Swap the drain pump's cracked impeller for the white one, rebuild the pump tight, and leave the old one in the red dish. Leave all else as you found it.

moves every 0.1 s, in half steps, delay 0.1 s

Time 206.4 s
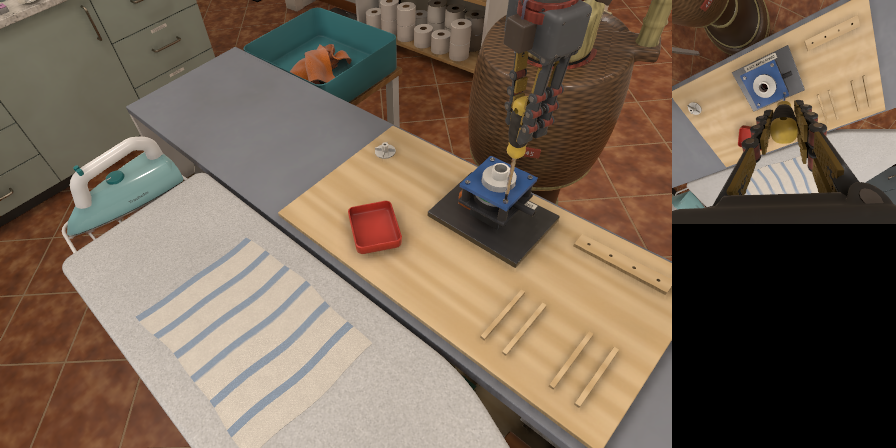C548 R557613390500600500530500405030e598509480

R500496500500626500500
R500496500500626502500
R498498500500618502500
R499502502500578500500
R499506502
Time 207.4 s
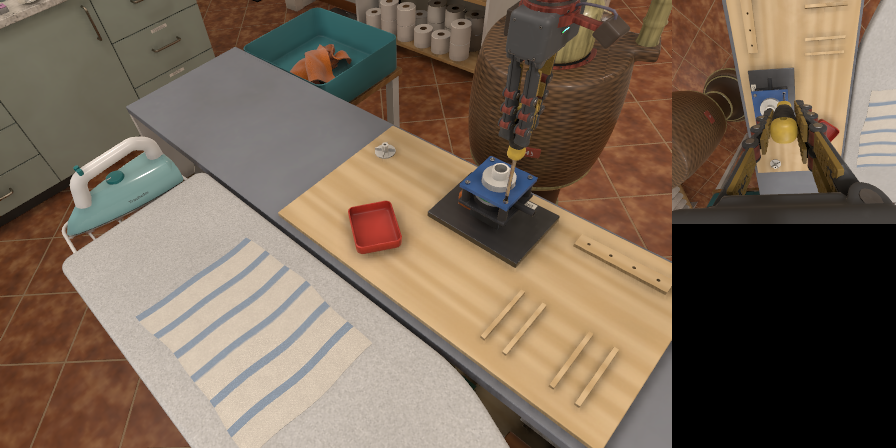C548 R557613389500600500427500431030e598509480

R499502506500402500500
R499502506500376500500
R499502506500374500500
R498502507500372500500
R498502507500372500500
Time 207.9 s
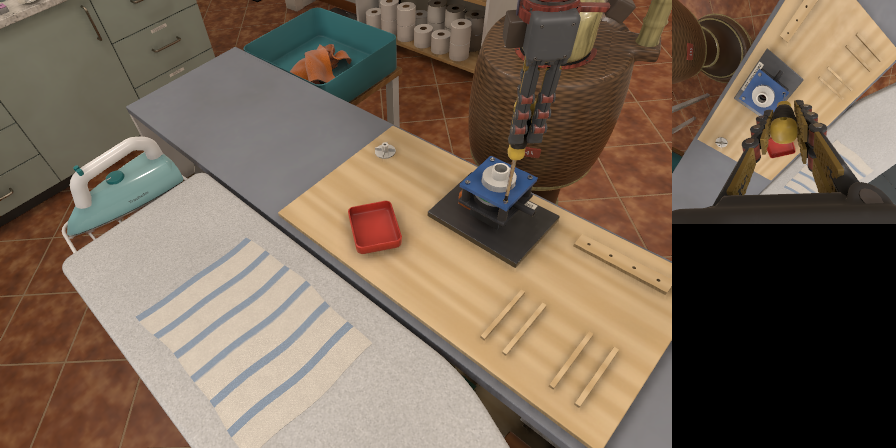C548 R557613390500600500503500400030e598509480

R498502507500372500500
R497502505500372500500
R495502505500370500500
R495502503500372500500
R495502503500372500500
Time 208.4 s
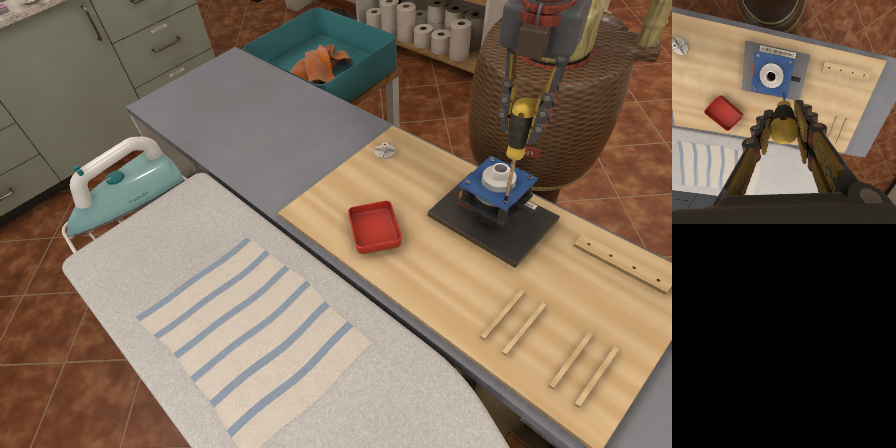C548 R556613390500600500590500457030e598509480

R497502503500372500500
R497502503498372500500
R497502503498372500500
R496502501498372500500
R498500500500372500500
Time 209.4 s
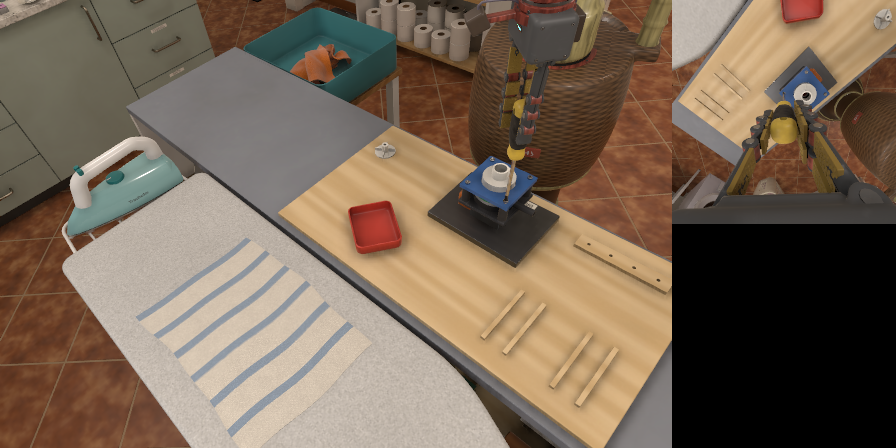C548 R556613389500600500484500599030e597509479

R500500502498380500500
R500496502500420500500
R500492502500474500500
R499490502500542500500
R497492505500592500500
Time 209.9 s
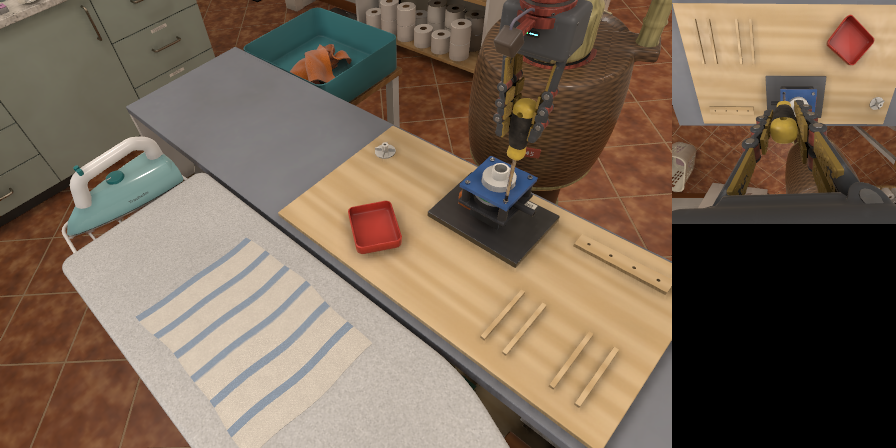C548 R556613389500600501428499570030e598509479

R498494507500620500500
R498496507500626500500
R498496507500626502500
R499498506500624502500
R499496506500626500500
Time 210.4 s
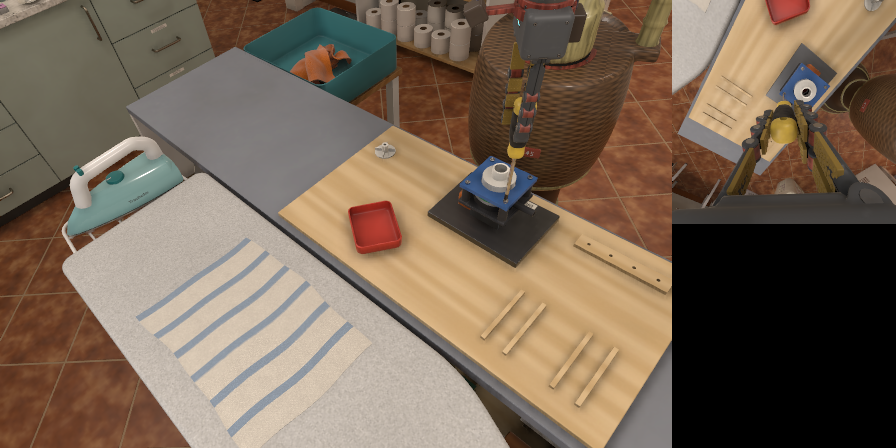C548 R555612389499600500522500597030e598509480

R501496506500626500500
R499496506500626500500
R501496506500626500500
R501496504500626500500
R503496503500626500500
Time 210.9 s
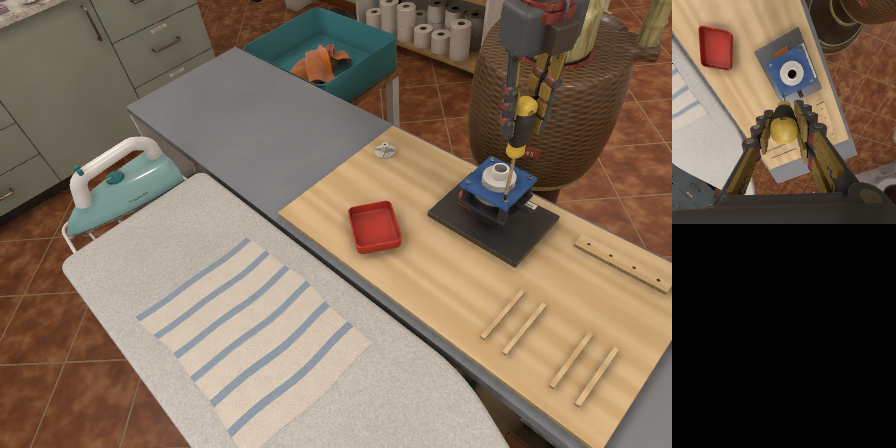C548 R556613390499600500593501536030e598509480

R503496503500626500500
R503496503500626500500
R502496501500626500500
R502498501500626500500
R500496500500626500500
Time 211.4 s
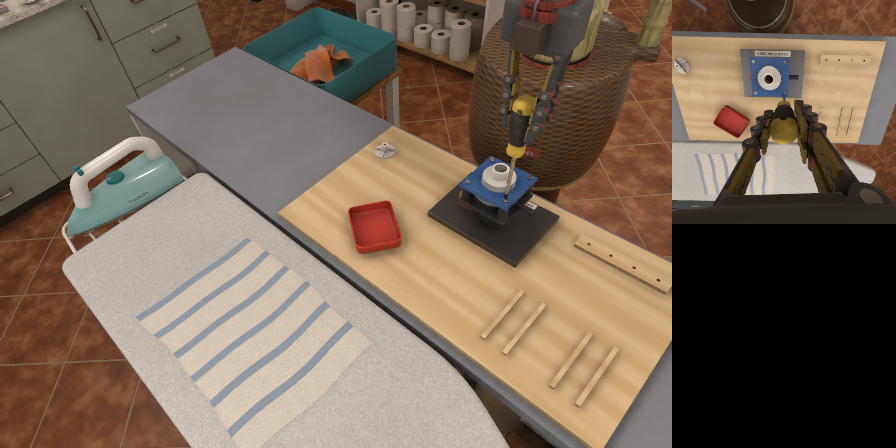C548 R557612390499600500575501434030e598509481

R500496500500626500500
R500496500500626500500
R500498502500626500500
R500496502500626500500
R500496500500618500500
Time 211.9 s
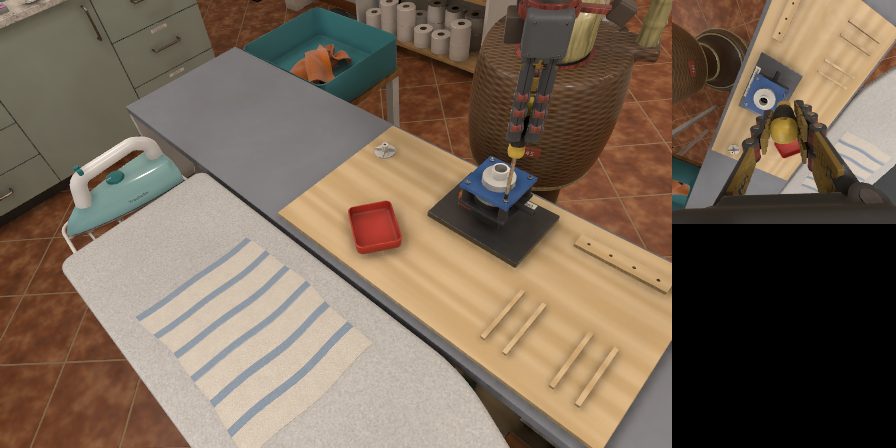C548 R557613389500600500465500406030e598509480

R498502500500578500500
R499506502
R499506504
R501502504500500500500
hold
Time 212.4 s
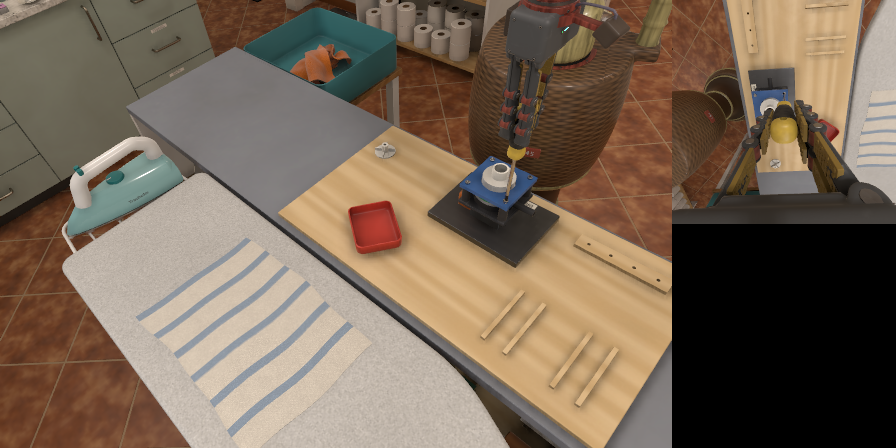C548 R557613389500600500428500431030e598509479

hold
hold
R499502504500450500500
R499502506500402500500
R499502506500374500500
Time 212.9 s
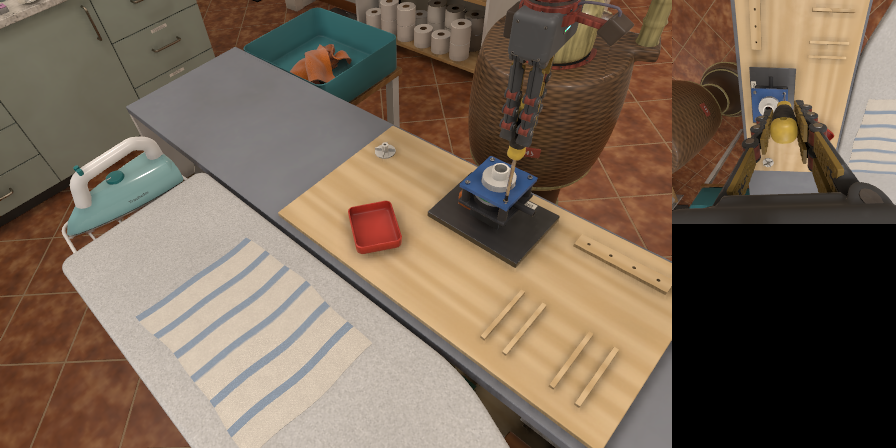C548 R557613389499600500434500424030e598509479

R498502507500372500500
R498502507500372498500
R496502507500372498500
R498502507500372500500
R498502507500372500500
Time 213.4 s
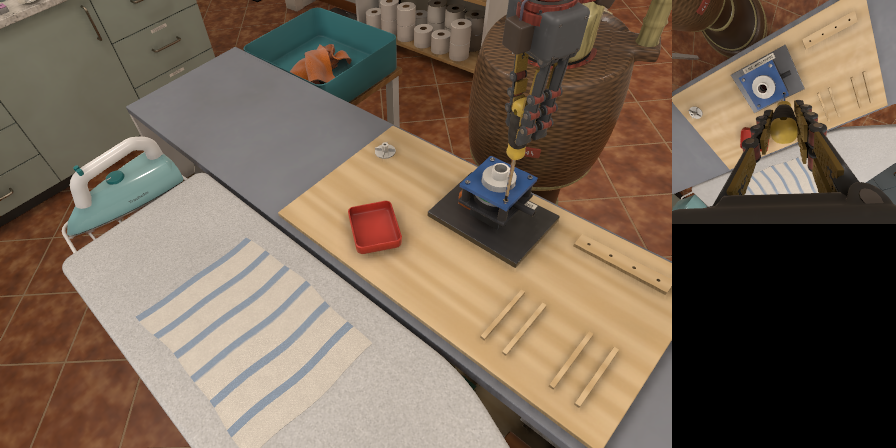C548 R557613390500600500546500411030e598509480

R497502505500372500500
R495502505500372500500
R495502503500372500500
R495502503500372500500
R497502503500372500500
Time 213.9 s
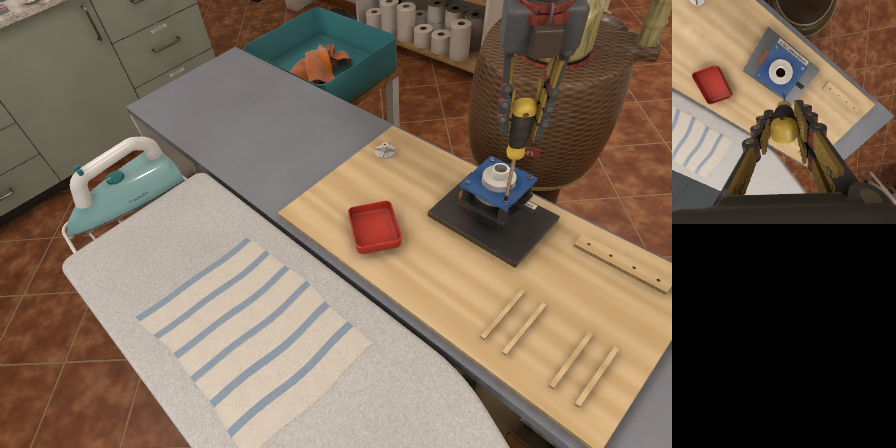C548 R556613390500600500600500499030e598509480

R496502501500372500500
R496502501498372500500
R498502500498372500500
R498502500498372500500
R500502500498370500500
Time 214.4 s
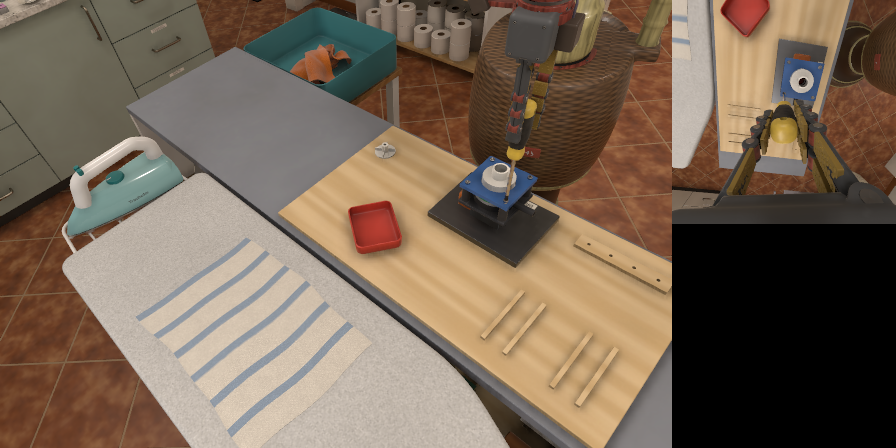C548 R555613389500600500547500588030e597509479

R500502500498370500500
R500502502498372500500
R500502502498372500500
R500500502498380500500
R500496502498420500500
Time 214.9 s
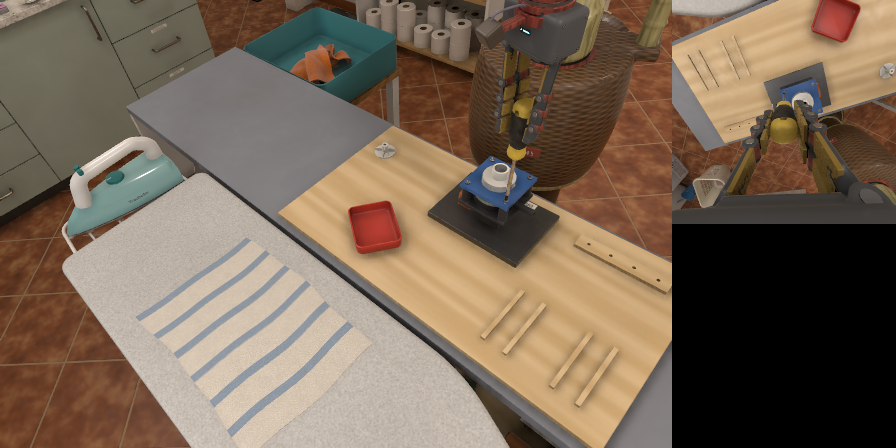C548 R556613389500600500443500582030e598509479

R499492502500474500500
R499490504500540500500
R497492505500592500500
R498496507500620502500
R498496507500626502500
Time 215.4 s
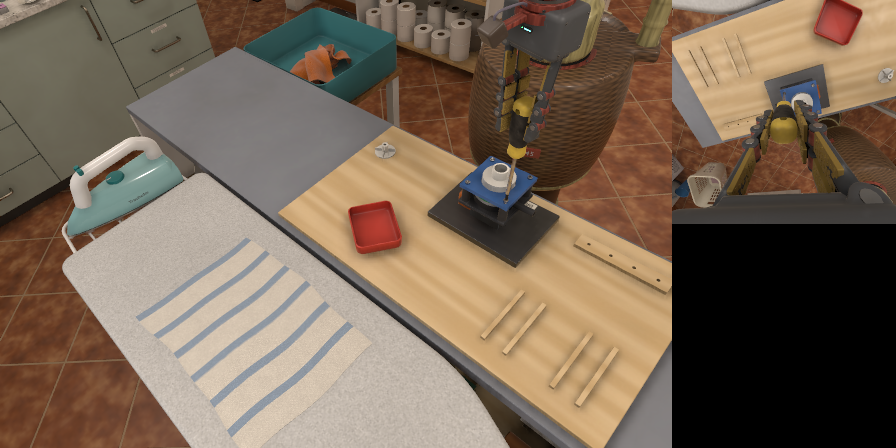C548 R556612389500600500458500591030e598509479

R499496506500626500500
R499496506500626500500
R499498506500626500500
R499496506500626500500
R501496506500626500500
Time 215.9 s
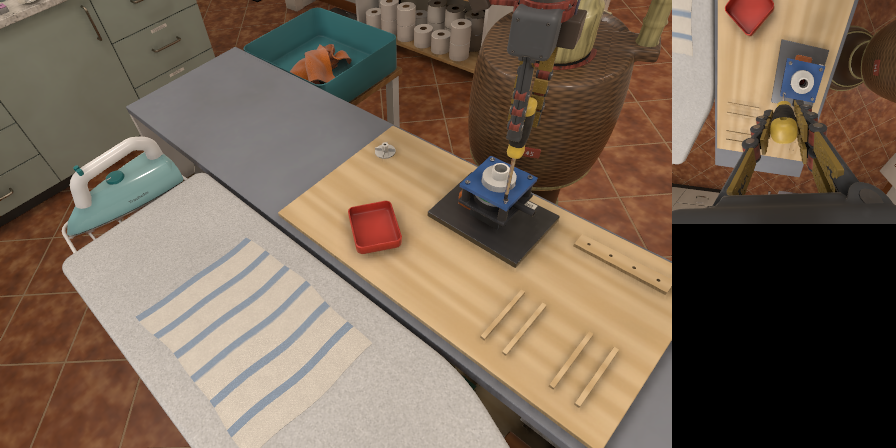C548 R555612390500600500552500585030e598509480

R501496506500626500500
R501496504502626500500
R501496504502626500500
R502496501500626500500
R503498503500626500500
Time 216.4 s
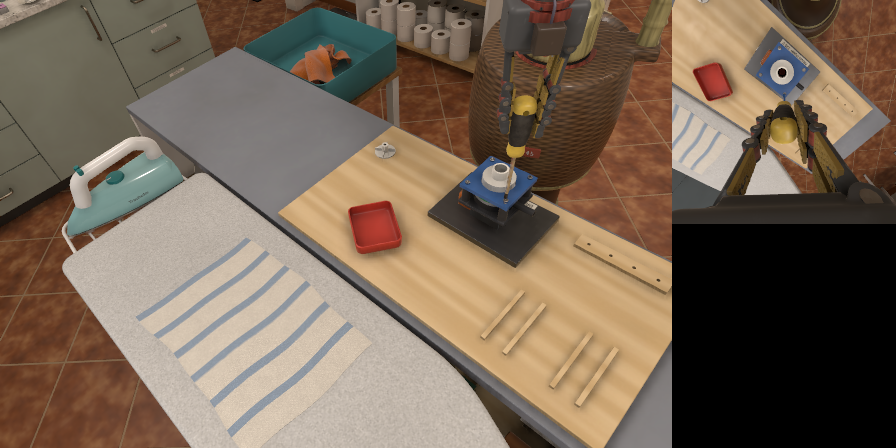C548 R556612390500600501598500482030e598509480

R503496503500626500500
R503496503500626500500
R502496501500624502500
R500496500500624500500
R500496500500626500500
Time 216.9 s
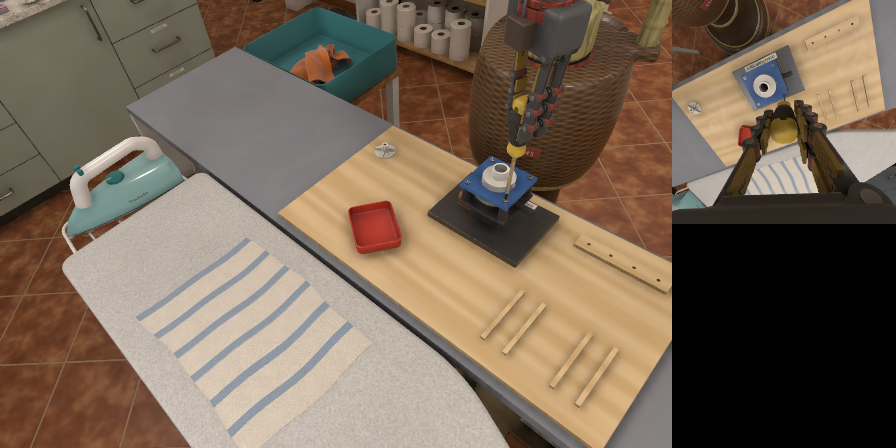C548 R557612390499600500530501405030e598509481

R500496500500628500500
R500498500500626500500
R498498500500618500500
R498502500500578500500
R499506502
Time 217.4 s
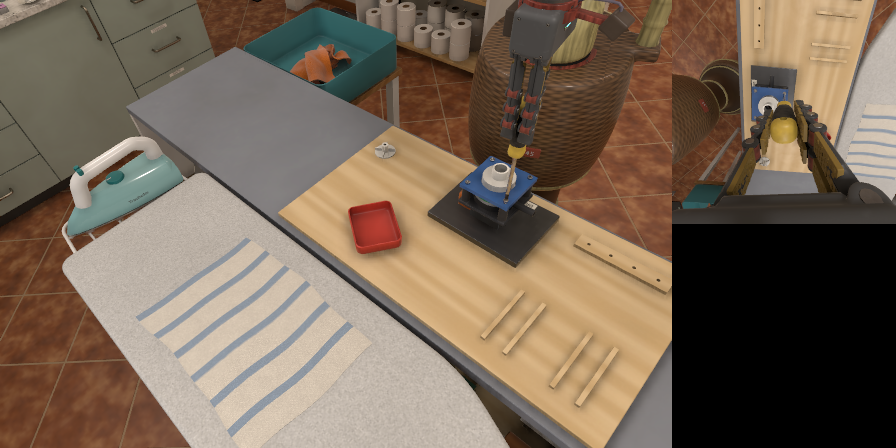C548 R557612389500600500439500421030e598509480

hold
R499502504500500500500
hold
hold
R499502504500454500500
R501502506500408500500
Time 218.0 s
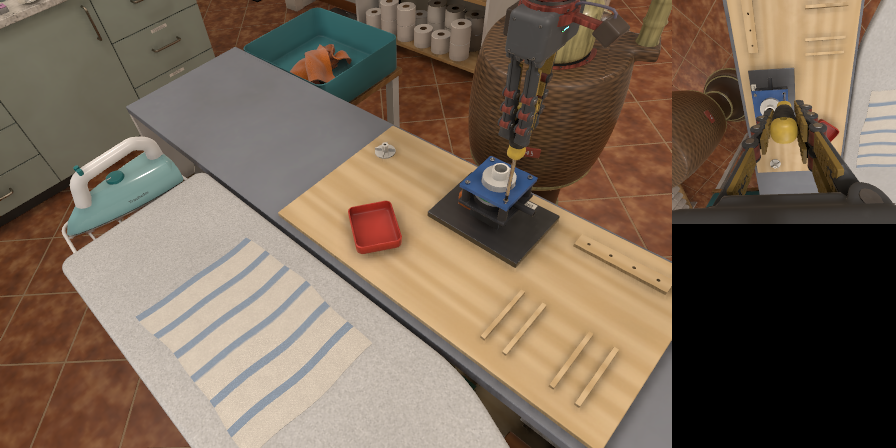C548 R557613389500600500428500431030e598509479

R499502506500382500500
R499502506500380500500
R498502507500378500500
R498502507500378500500
R498502507500378500500
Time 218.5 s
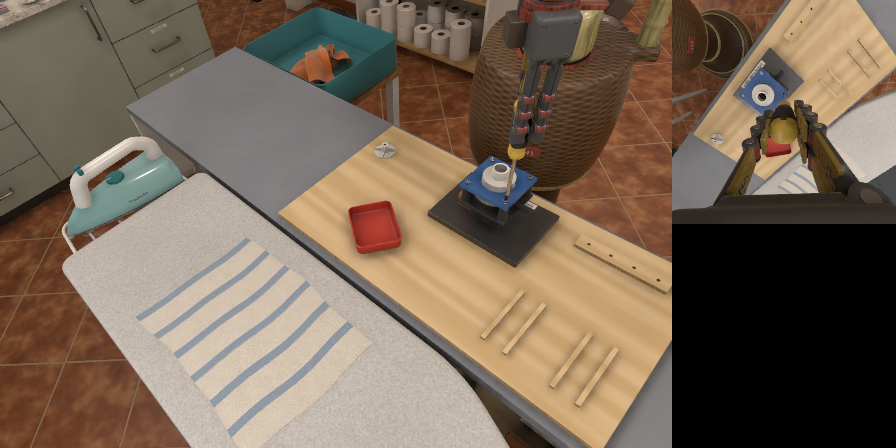C548 R557613389500600500499500400030e598509480

R496502507500380500500
R495502505500380500500
R495502505500380500500
R497502503500378500500
R497502503500378500500
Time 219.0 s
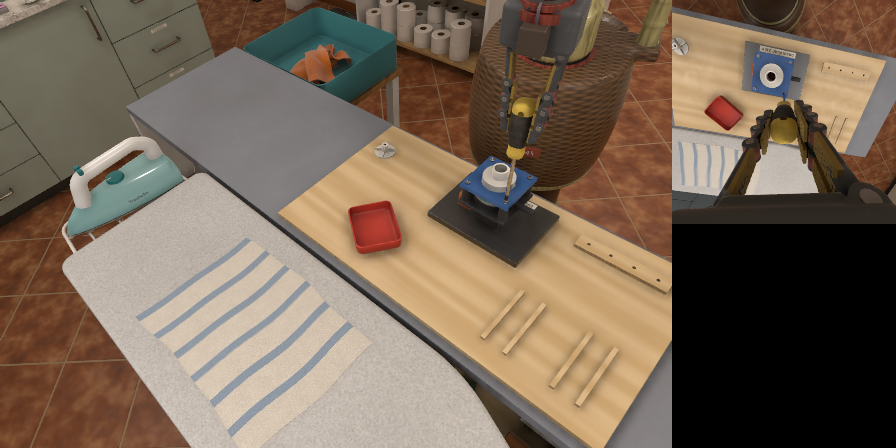C548 R556613390500600500585500447030e598509480

R497502503500378500500
R497502503498380500500
R497502503498380500500
R496502501498380500500
R498502500500378500500
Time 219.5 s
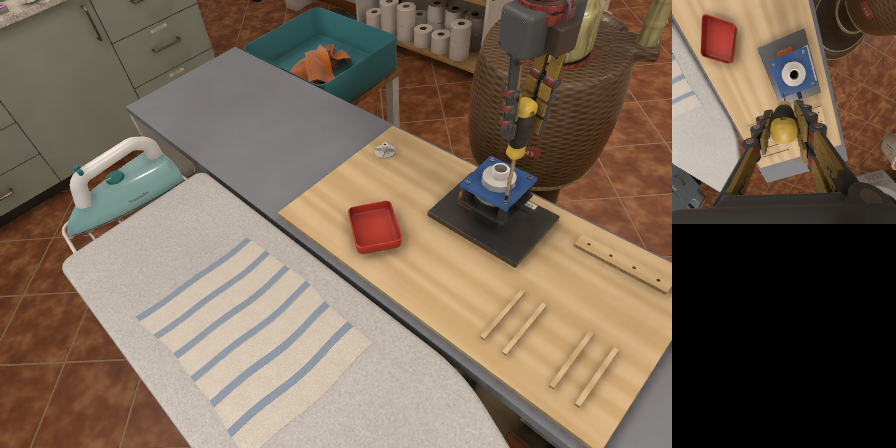C548 R556613390500600500584500555030e598509480

R498502500500378500500
R498502500498378500500
R500502500498380500500
R500502502498380500500
R500502502498386500500
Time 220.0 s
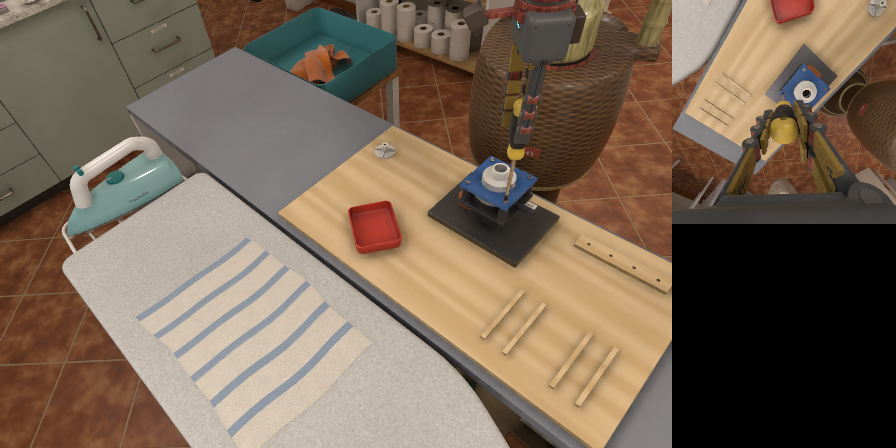C548 R555613389500600500506500600030e598509479

R500502502500424500500
hold
R499502502500492500500
hold
hold
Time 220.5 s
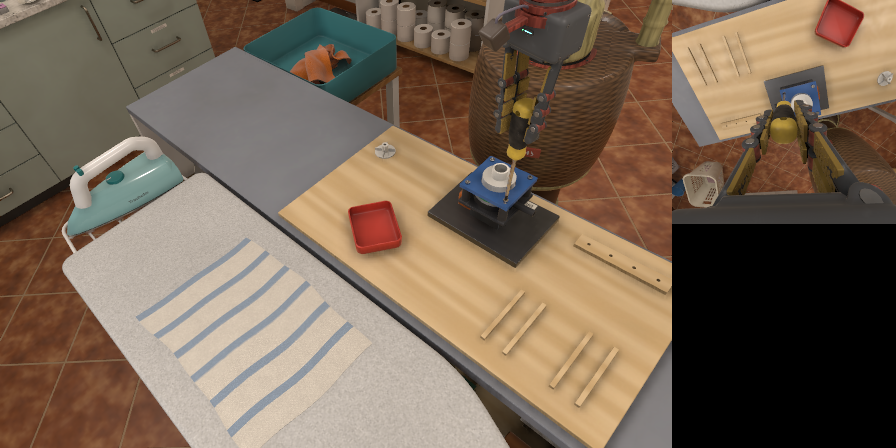C548 R556613389500600500446499584030e598509479

hold
R499494504500494500500
R499488504500490500500
R499482504500496500500
R501484504500514500500
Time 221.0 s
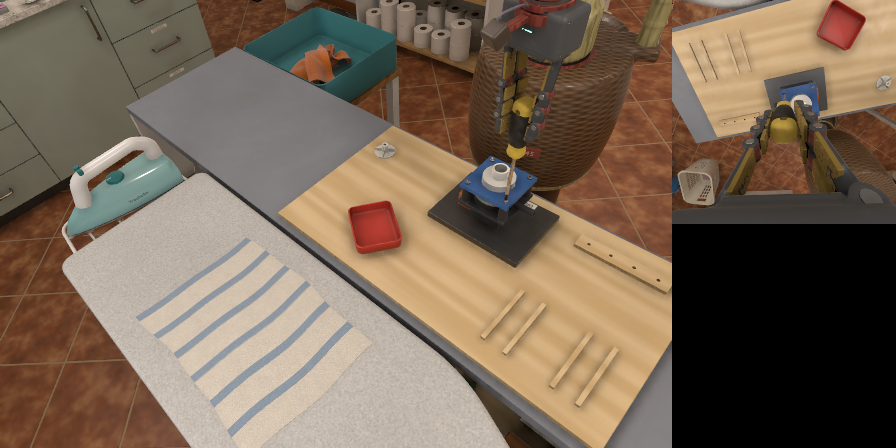C548 R556613389500600500443499582030e598509479

R499488504500554500500
R499494504500592500500
R499492504500614500500
R502490508500618502500
R505488511500618502500
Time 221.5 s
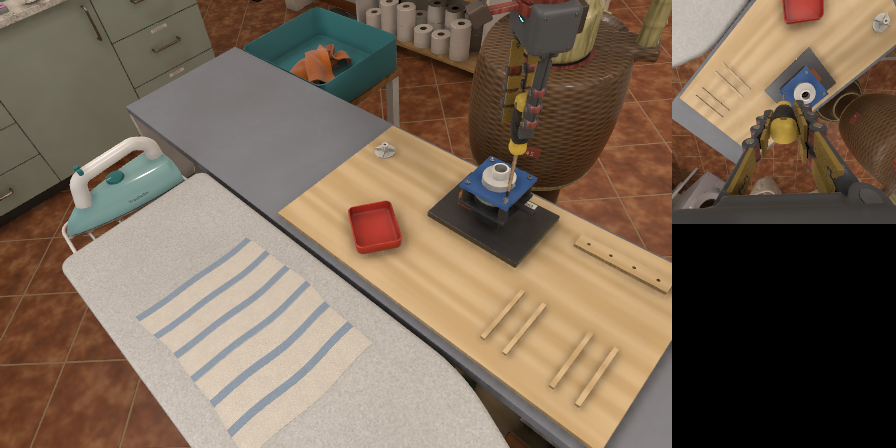C548 R556611389500600500492500600030e598509480

R508488515500618502500
R512490516500620500500
R512494516500620500500
R514498517500620500500
R515498519500618500500
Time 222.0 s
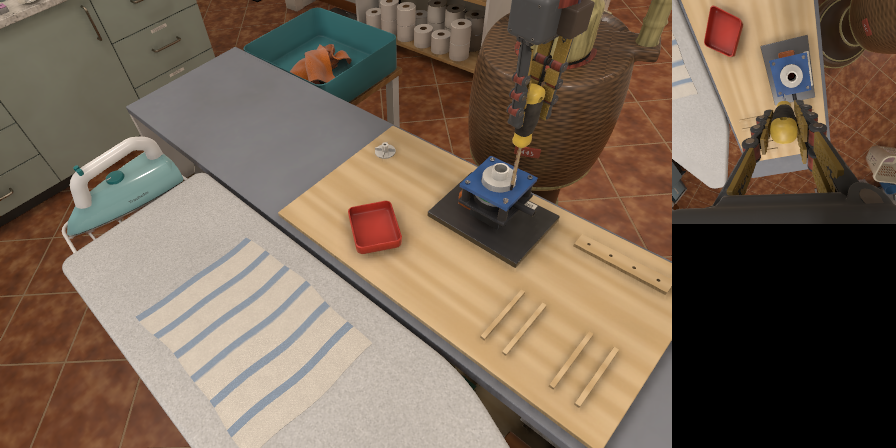C548 R558609392499600500582500558030e600508483

R517498521500618500500
R517498521502618500500
R519496520500620500500
R519498520500620500500
R519498520500620500500
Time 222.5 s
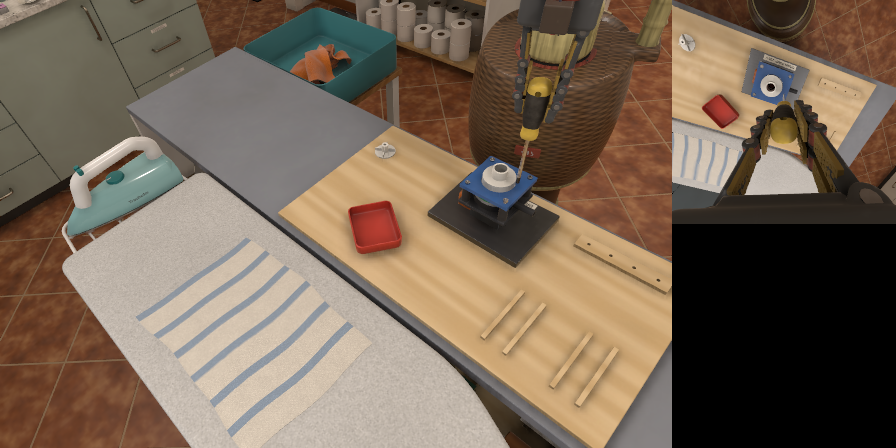C548 R562609396499600500592501460030e602506487

R517496519500620498500
R517498519500620500500
R515498519500618500500
R514498517500618500500
R514496515500620500500
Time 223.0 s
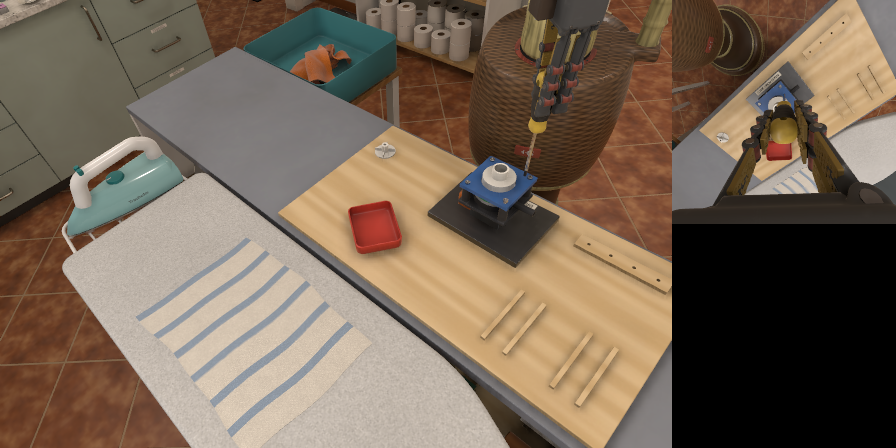C548 R567610400499600500502500400030e605505492

R511498512500620500500
R509496510500618500500
R504498509500618500500
R504496509500620500500
R502498508500620500500
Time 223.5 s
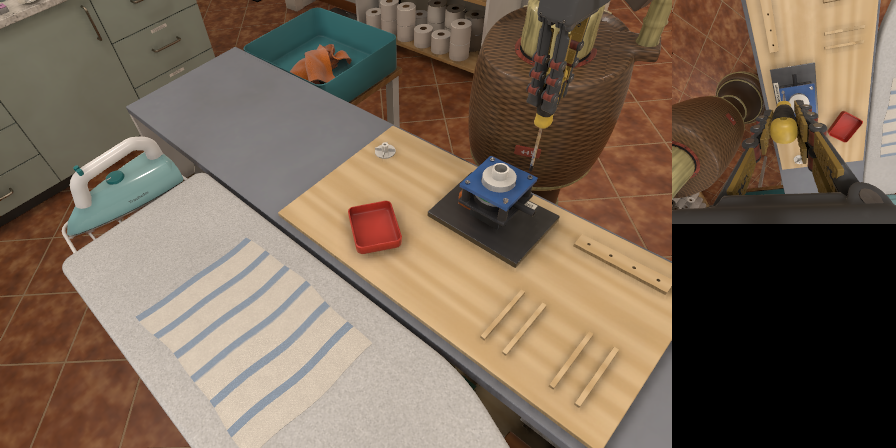C548 R570610402500600500421500438030e606505494

R499496504500612500500
R499498502500574500500
hold
hold
R499496504500500500500
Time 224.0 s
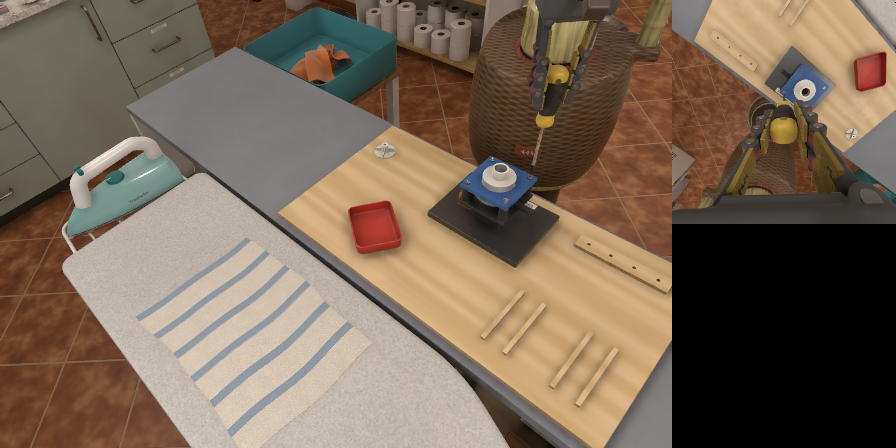C548 R570610403500600500400500508030e606505495

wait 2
R497504503
R497512503
R499514502
R499512502
R499510504
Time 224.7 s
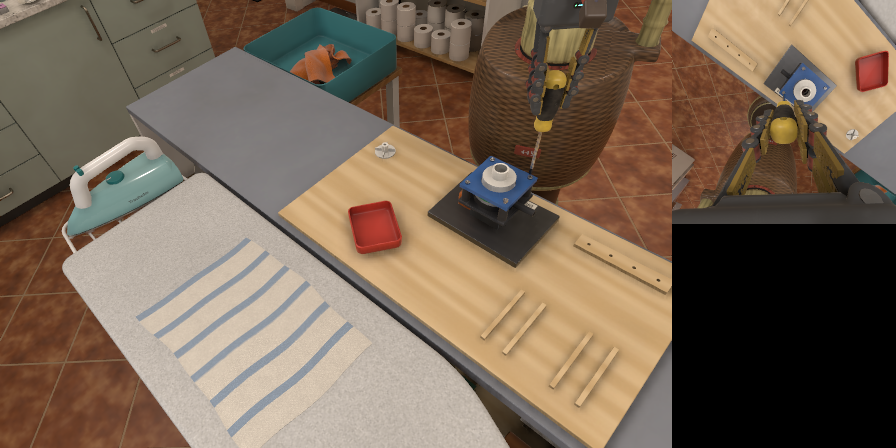C548 R570612403500600500400500508030e606505494

R499510504500492500500
R499504504500452500500
R499504504500408500500
R499504504500380500500
R499504506500374500500
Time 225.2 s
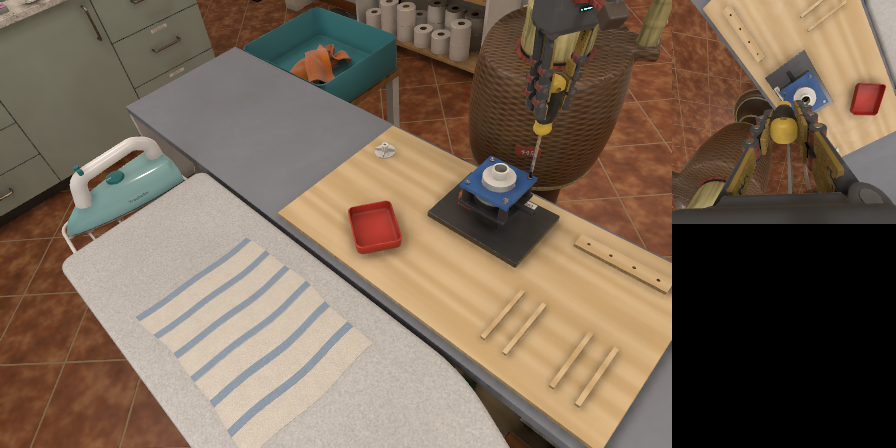C548 R570614403500600500405500468030e606505494

R499504506500372500500
R499504506500372500500
R499502506500372500500
R499502506500380500500
R498502507500422502500
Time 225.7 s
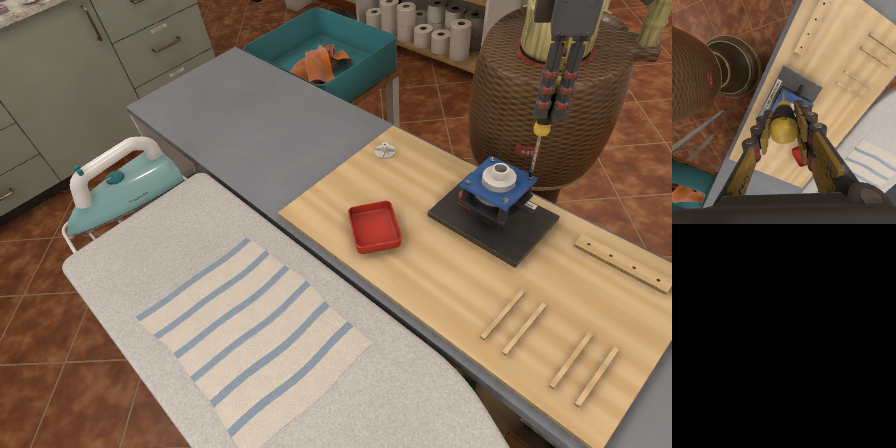C548 R570614403500600500485500401030e606505493

R497502505500466502500
hold
hold
R499502504500452500500
R499500506500402500500
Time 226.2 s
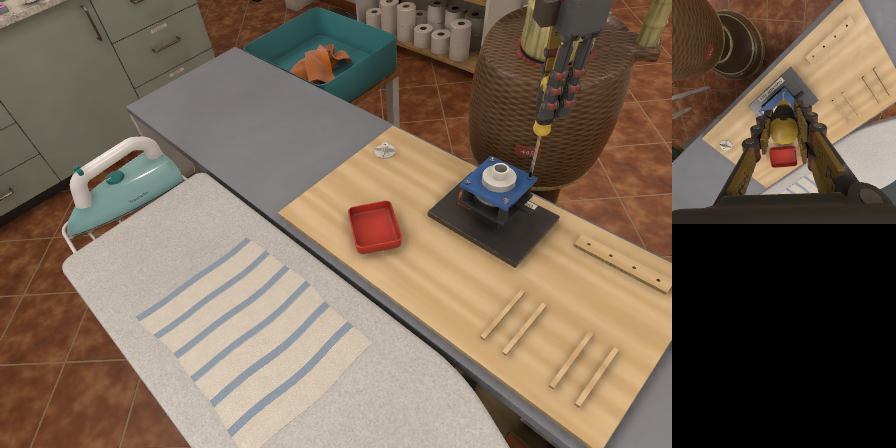C548 R570614403500600500511500401030e606505494

R499500506498374500500
R498500507500372500500
R497500505500372500500
R497500503500372500500
R497500503500372500500
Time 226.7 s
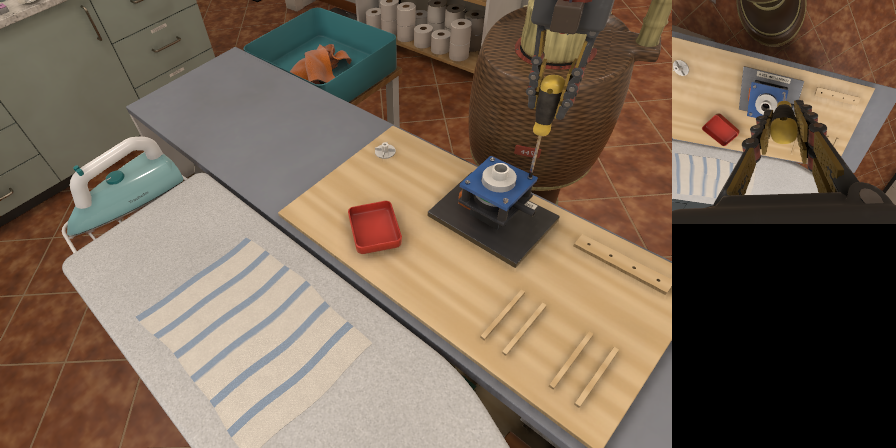C548 R570614404500600500592500461030e606505494

R497500503500372500500
R497500503500374500500
R497500503498374500500
R499500502498372500500
R499500502498372500500
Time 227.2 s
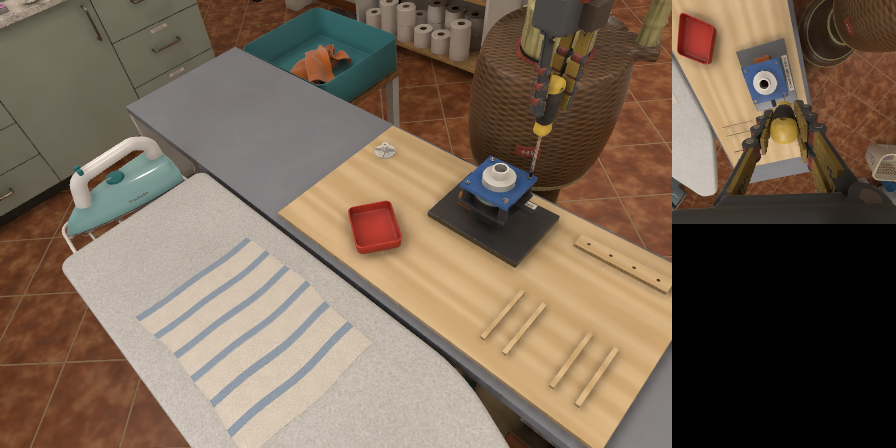C548 R570614403500600500578500563030e606505494

R499500502500372500500
R499500502500372500500
R500500502500372500500
R500500502500372500500
R500500502500372500500
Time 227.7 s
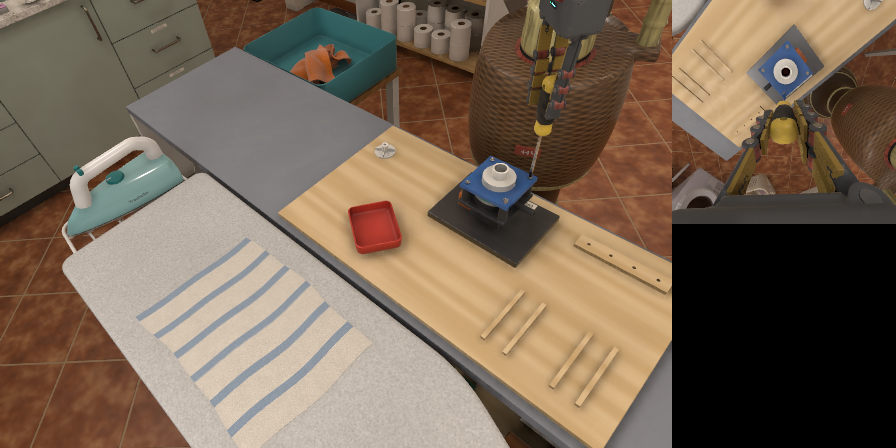C548 R570614403500600500490500599030e606505493

R501500504500380500500
R499496504500420500500
R499490504500474500500
R497490505500542500500
R497492505500592500500
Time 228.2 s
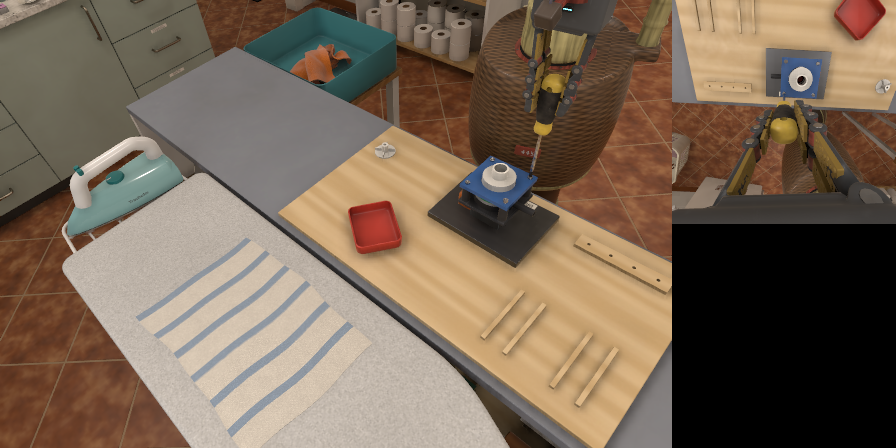C548 R570614403500600500423500564030e606505494

R499496504500620500500
R499496504500626500500
R499496504502626500500
R499496504502624500500
R499496504502624501500
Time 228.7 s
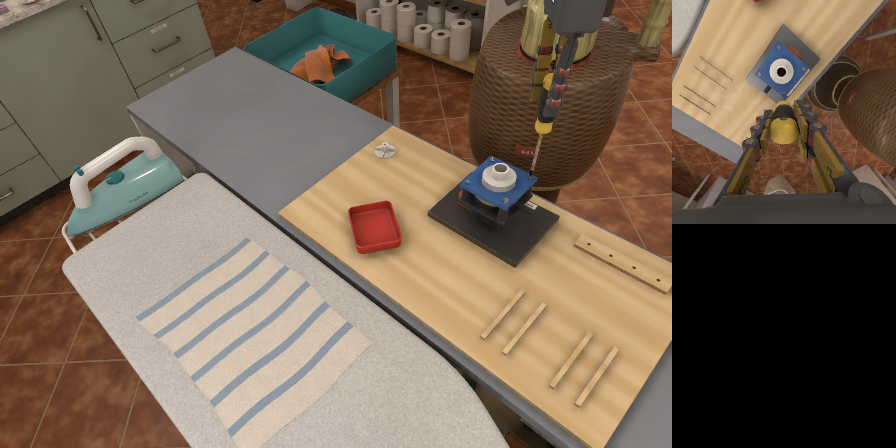C548 R570613403500600500518500598030e606505494

R499496504500626502500
R499498506500626500500
R499498506500626500500
R499496504500626500500
R500496502500626500500
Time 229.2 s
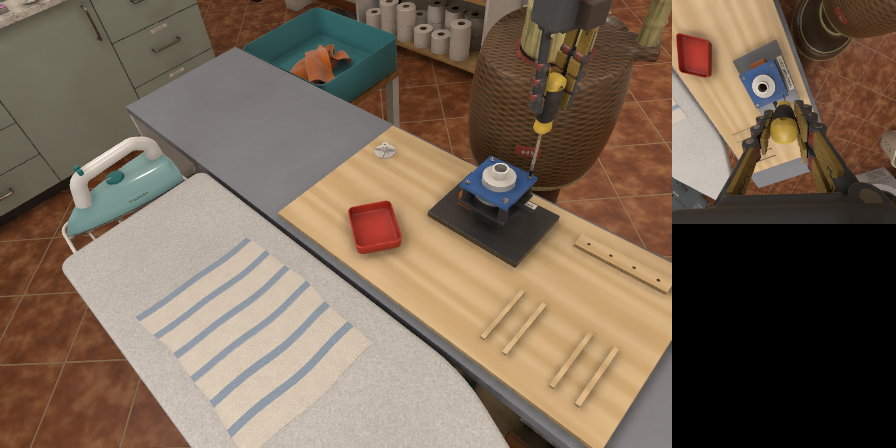C548 R570613404500600500595500530030e606505494

R503496503500626500500
R501498504502626500500
R501496504502626500500
R500496502500626500500
R500496502500626502500
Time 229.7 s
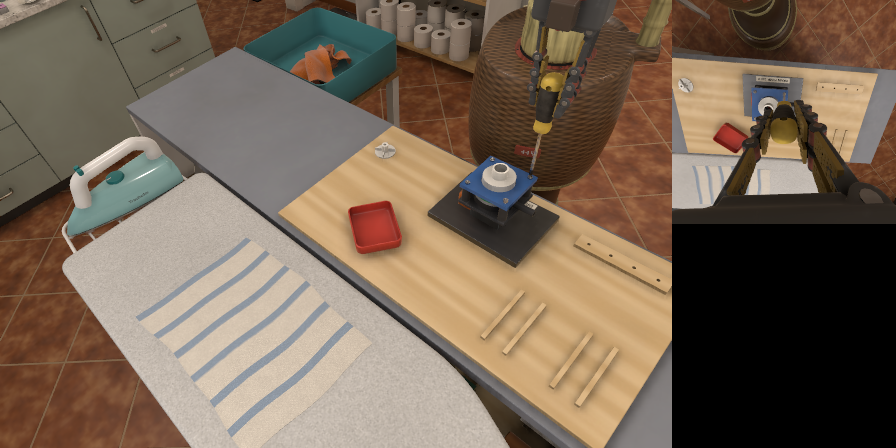C548 R570613404500600501571500429030e606505494

R500496502500626500500
R500498502500626500500
R498496500500626500500
R499498502500626500500
R498498500500618500500
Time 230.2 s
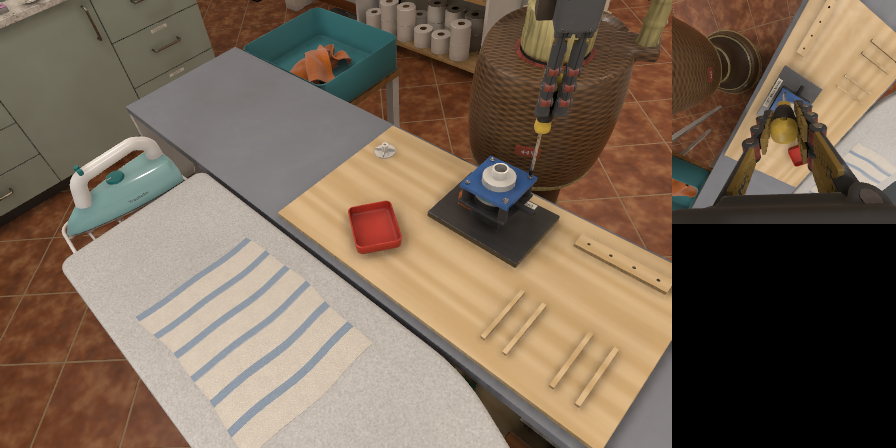C548 R570613403500600500470500405030e606505494

R499502502500578500500
R499504502
R499504504500506500500
hold
hold
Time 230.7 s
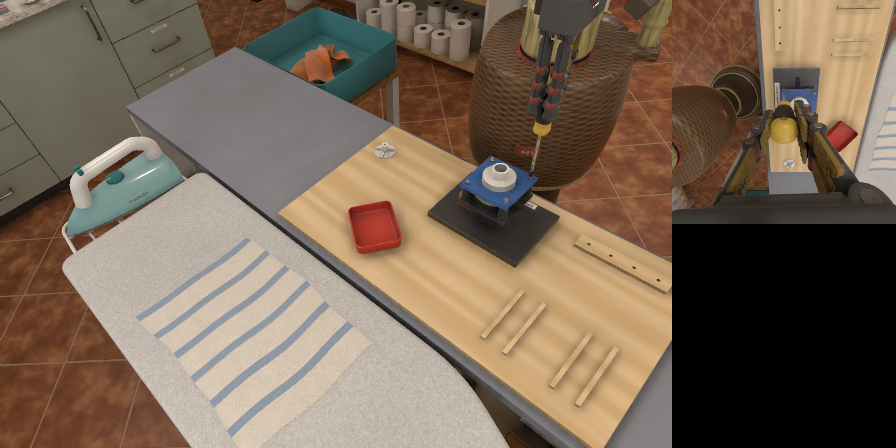C548 R570614403500600500431500428030e606505494

R499500504500450500500
R499500504500402500500
R499500506500374500500
R499500506500374500500
R499500506500372500500
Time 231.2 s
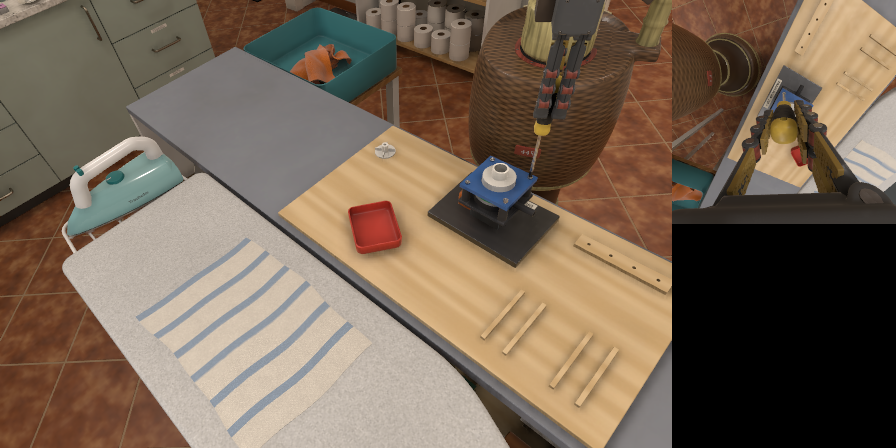C548 R570614403500600500487500401030e606505494

R497500505500372500500
R497500505500372500500
R497500505500372500500
R497500505500372500500
R497500505500372500500
